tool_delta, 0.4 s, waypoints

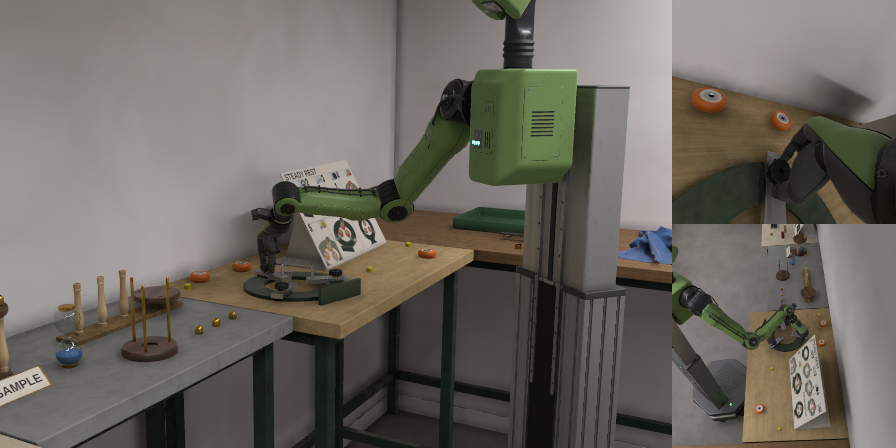R -179 498 2059, 0 100 0, -40 0 92, 17, tips 12 24 125, 17 66 125, 7 45 69, -10 42 62. Base. Camera 537, 0 18 98, 100 -1 0

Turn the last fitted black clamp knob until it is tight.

R501500500500500500507t504495500i497506500m500500499r500500500 B500500500
